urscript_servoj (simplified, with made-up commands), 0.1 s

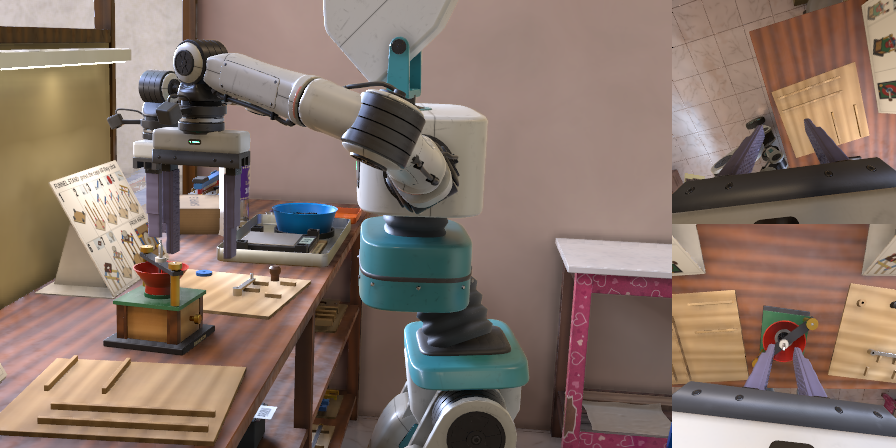R joints 108 13 -97 74 -73 92 -104, 506 -37 215, 0 0 -100, -25 -97 0, 35. L joints 148 70 -126 110 -67 102 112, 370 370 274, 0 0 -100, 97 -24 0, 75. Torso joints 321. Base. Camera 170 1712 573, 1 -98 -19, -100 -1 3
right: servoj([1.8818, 0.2187, -1.6931, 1.2935, -1.2667, 1.6045, -1.8233])
right: rq_move(186)
left: servoj([2.5820, 1.2218, -2.2064, 1.9170, -1.1692, 1.7840, 1.9635])
left: rq_move(106)
set_torso([0.321])
set_base([0.000, 0.000, 0.0000])

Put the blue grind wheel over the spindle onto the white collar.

right: servoj([1.9113, 0.2498, -1.6785, 1.3005, -1.2490, 1.6387, -1.8057])
right: rq_move(142)
left: servoj([2.5816, 1.2203, -2.2062, 1.9167, -1.1687, 1.7836, 1.9642])
